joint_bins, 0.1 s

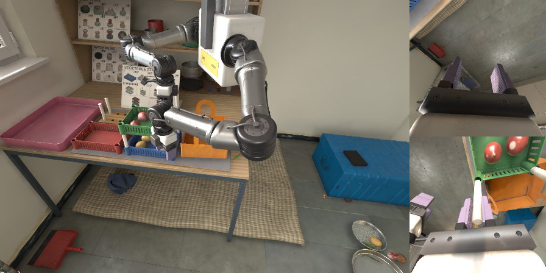R joints 82 -2 -90 108 82 -93 -41, 333 125 348, 0 0 -100, -49 -87 0, 17. L joints 57 66 -74 124 71 -85 -103, 395 310 259, 0 0 -100, -34 94 0, 61. Torso joints 461. Base. Camera 496 896 813, -32 -70 -63, -92 38 4

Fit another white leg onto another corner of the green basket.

127 128 127 128 127 129 128 24 128 128 128 128 128 128 128 167 128 128 128 128
